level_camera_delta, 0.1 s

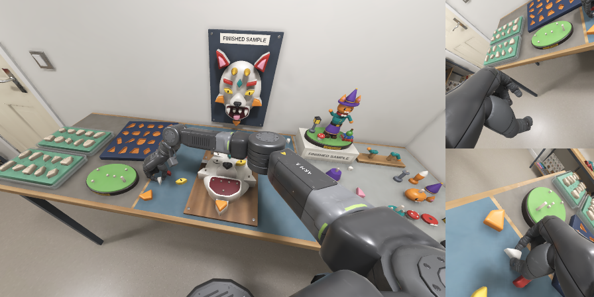R -251 533 395, 0 100 0, -97 0 -23, 5, tips 15 33 124, 16 60 125, 7 45 62, -10 42 56, -22 42 51. L -482 326 17, 0 100 0, 35 0 -94, 24, tips 15 -20 124, 15 -74 125, 6 -44 74, -10 -40 66, -21 -39 59. Base. Camera 550, 1 68 74, 100 -2 0

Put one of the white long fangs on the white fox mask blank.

R501480500500501500495t501509497i501491497m500500500r500500500l501499500 L500500500500500500500t500500500i500500500m500500501r500500499l501500500 B500500500
